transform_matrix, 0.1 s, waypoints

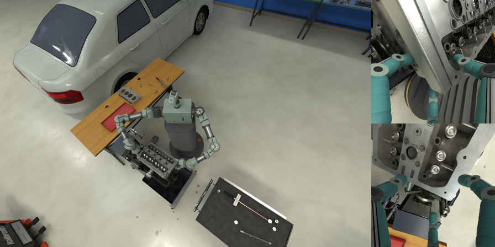R 395 -412 984, -5 6 -100, 77 -64 -8, 97, tips 0 -58 147, 48 28 147, -49 28 147. L 460 -33 872, -18 -74 -65, -37 -56 74, 74, tips 0 45 146, 39 -23 146, -39 -23 146. Base. Camera 899 238 2515, -49 -11 -87, -6 99 -9
right matrix: 0.639 0.768 -0.050 0.395 0.769 -0.636 0.058 -0.412 0.012 -0.075 -0.997 0.984; gripper: 0.097; thumb: 0.000 -0.058 0.147; index: 0.048 0.028 0.147; middle: -0.049 0.028 0.147
left matrix: 0.911 -0.371 -0.182 0.460 -0.376 -0.562 -0.736 -0.033 0.170 0.739 -0.651 0.872; gripper: 0.074; thumb: 0.000 0.045 0.146; index: 0.039 -0.023 0.146; middle: -0.039 -0.023 0.146
base: 0.000 0.000 0.000

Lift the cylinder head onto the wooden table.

right matrix: 0.626 0.770 -0.119 0.406 0.780 -0.618 0.100 -0.417 0.003 -0.156 -0.988 0.974; gripper: 0.118; thumb: 0.000 -0.067 0.147; index: 0.058 0.034 0.147; middle: -0.058 0.034 0.147
left matrix: 0.901 -0.386 -0.198 0.461 -0.398 -0.554 -0.732 -0.033 0.173 0.738 -0.652 0.871; thumb: 0.000 0.046 0.146; index: 0.039 -0.022 0.146; middle: -0.040 -0.023 0.146
